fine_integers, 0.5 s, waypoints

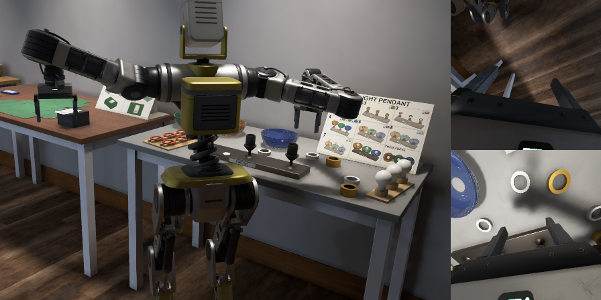R 176 -481 149, 0 1 -100, -82 -57 0, 80. L 250 470 197, 0 0 -100, 0 100 0, 110. Base. Camera -1390 387 599, 90 -30 -30, -30 -95 5
17556,-48088,14928,-27782,14610,97,8000,24981,46960,19700,12,-31411,15,11000,0,0,0

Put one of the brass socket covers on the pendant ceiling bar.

11613,-59078,6056,-25754,18009,40,8000,24993,46968,19719,15,-31414,2,11000,-1,1,4
